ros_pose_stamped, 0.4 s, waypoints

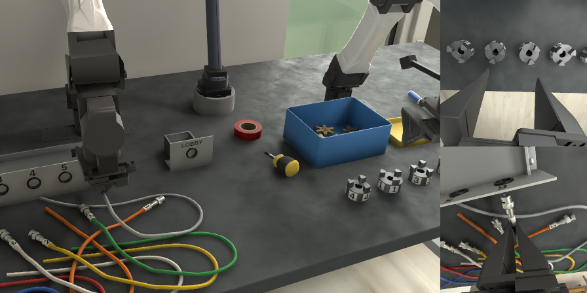R 338 -294 41, 3 2 -100, -13 99 1, 8. L 397 294 113, -7 -1 -100, 2 100 -1, 75. Camera 1107 -322 591, -82 25 -52, 27 96 5
right_pose: {position: {x: 0.3379, y: -0.2944, z: 0.0408}, orientation: {x: -0.066, y: 0.998, z: 0.008, w: 0.017}}
right_gripper: {position: 0.0077}
left_pose: {position: {x: 0.3975, y: 0.2945, z: 0.1129}, orientation: {x: -0.009, y: -0.999, z: 0.004, w: 0.034}}
left_gripper: {position: 0.0750}

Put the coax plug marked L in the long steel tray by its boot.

right_pose: {position: {x: 0.3314, y: -0.2935, z: 0.0413}, orientation: {x: -0.070, y: 0.997, z: 0.000, w: 0.016}}
right_gripper: {position: 0.0000}
left_pose: {position: {x: 0.3975, y: 0.2944, z: 0.1129}, orientation: {x: -0.009, y: -0.999, z: 0.004, w: 0.034}}
